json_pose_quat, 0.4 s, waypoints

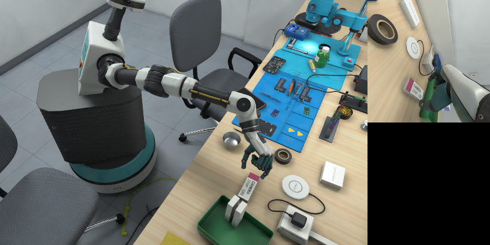R 562 -745 74, -39 -42 -82, 62 -78 11, 37, tips 15 11 124, 15 82 125, 6 43 74, -10 41 66, -22 39 60. Camera 215 -1191 911, 15 64 -75, 97 -23 -1
{"arm": {"position": [0.562, -0.745, 0.074], "rotation": [0.146, 0.905, 0.299, -0.266], "gripper": 0.037, "thumb": [0.015, 0.011, 0.124], "index": [0.015, 0.082, 0.125], "middle": [0.006, 0.043, 0.074], "ring": [-0.010, 0.041, 0.066], "little": [-0.022, 0.039, 0.060]}}

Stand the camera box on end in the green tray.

{"arm": {"position": [0.571, -0.742, 0.047], "rotation": [0.144, 0.870, 0.356, -0.309], "middle": [0.006, 0.044, 0.073], "ring": [-0.010, 0.041, 0.065], "little": [-0.021, 0.039, 0.060]}}
